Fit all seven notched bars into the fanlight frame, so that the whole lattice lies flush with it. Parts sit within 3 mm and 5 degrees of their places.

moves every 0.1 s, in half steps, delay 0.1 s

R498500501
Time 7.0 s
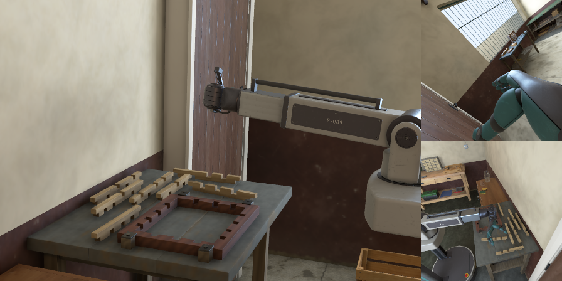C513 R527580778485517597599505514093t515490622i521603619m504605623r487605619l472601598e529575712

hold
Ri501500500r500493502l500498501
Ri502500500m501500500r500464501l501481507
Rm502500500r501441485l504457503
Ri502500500m502500500r503437465l509439482
Rr505459461l509450468
Rr503483470
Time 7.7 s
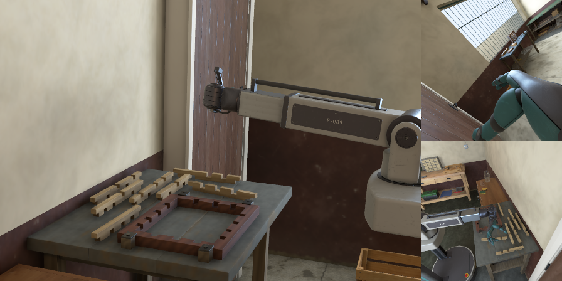C513 R527580778485517597599505514093t515490622i524603619m506605623r490541600l477549597e529575712

Rr501497490l503492483
Rr500499493l502498494
R494496502502498499500t500504500i500497501m500496500l501499497
R486488500506492498500t500507500i500494502m500493500
R470476499513484498500t500510500i500491503m500490500
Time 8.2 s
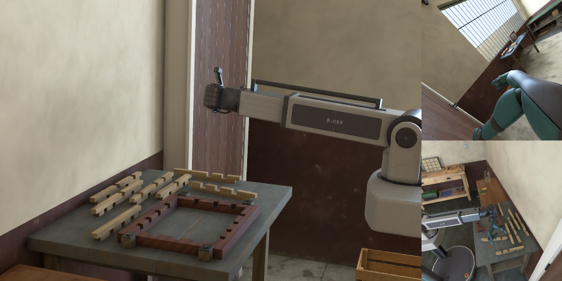C513 R526579778484516597599504515093t515492622i524602620m506603623r491532579l482532571e529575712

R456464496519476496500t500511500i500492502m500489500
R439454489525470495500t500511500i500491502m500489500
R426446481529464492500t500512500i500491501m500488500
R422444471530460491500t500510500i500490501m500488500
R418446462531458488500t500508500i500489500m500488500
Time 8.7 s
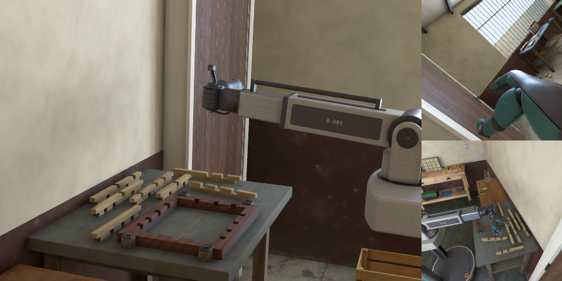C513 R510567774459498591591494540064t515508622i524588623m506586623r491532578l481532571e528574706

R417450453530458487500t500506500i500489500m500489500
R418454447530458487500t500505500i500489500
R419460439529458485500t500505500i500495500m500495500
R420468434526460482500t500506500i500495500m500496500
R422474430524460481500t500507500i500496500
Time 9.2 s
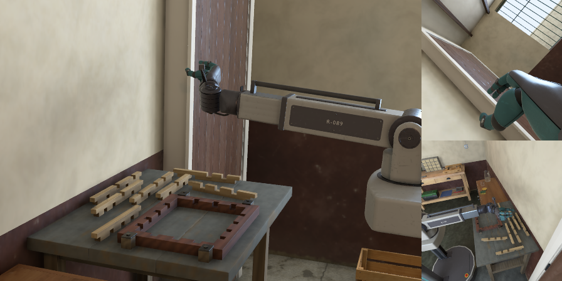C513 R489554761430485570571471564042t515517622i524574623m506574623r491532578l481532571e527575700

R425480423524460481500t500502499i499496500m500496499l501500500
R430488420524462479500t501517495i499488498m500489497r500499496l501499497
R432494416523462477500t500501500i500499500m501500500r500500499l501500500
R437502412522464475500t500506499i500498500m500498500
R442510412521464474500t499495502i500506501m500506502r500500501
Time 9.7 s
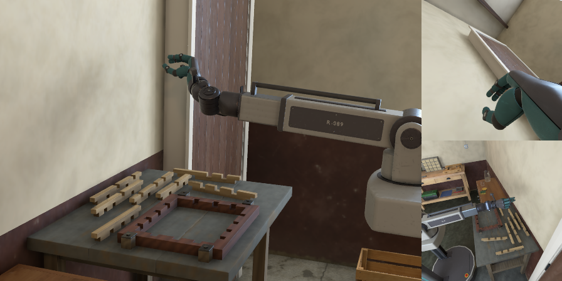C513 R466550736407491536534443575022t516529620i523566622m506566622r491531577l482532569e527575691

R445518409521464471500
R451526408520466469500i500503500
R456534409520468469500m500501500
R461542408521468466500t500499500
R469550409520470462500
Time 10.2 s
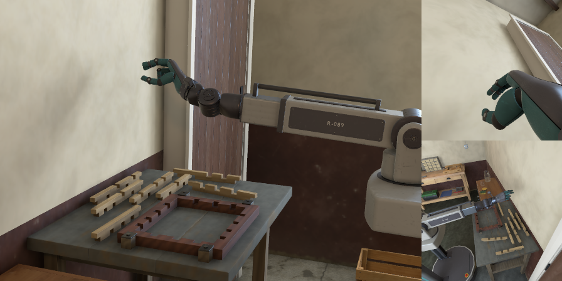C513 R453556713401511509498427568030t515525622i523570623m506570623r491531578l482532570e528575685

R477556414520472462500
R486552430516476467500
R493538454512484475500
R497528468509490482500
R498524472509490484500
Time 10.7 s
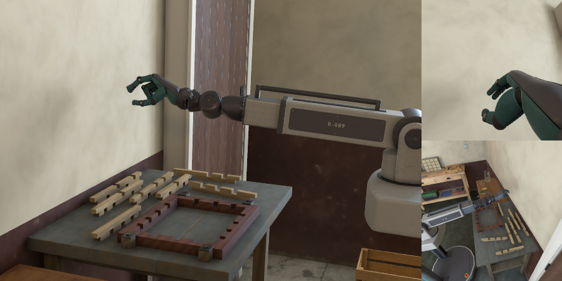C513 R448571691409542492460423551031t515525622i523571623m506570623r491531578l482532570e529575679

R499524474506492484500
R499526474508494483500
R502544464513492474500
R509566453517488461500
R519576453521488456500
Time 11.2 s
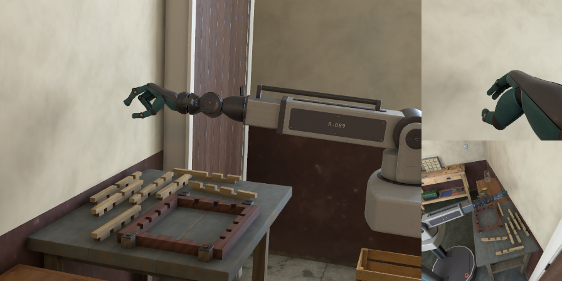C513 R448580683418557490445427541031t515525622i523571623m506570623r491531578l482532570e529575675

R526578460523490455500
R534576472523492452500
R540574480523496452500
R546570490526500453500
R552562498527502455500
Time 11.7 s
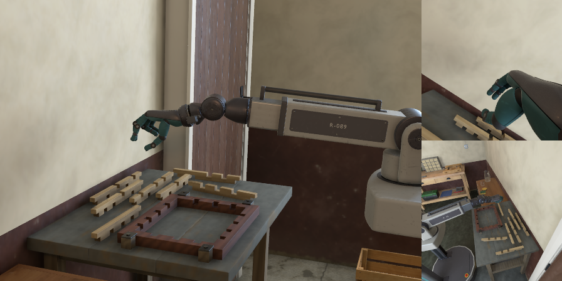C513 R458604673453588502414454522031t515525622i523571623m506570623r491531578l482532570e531575666

R559556508527506455500
R562548516527510457500
R566540522528514459500
R569532526529516461500
R564524526528516466500
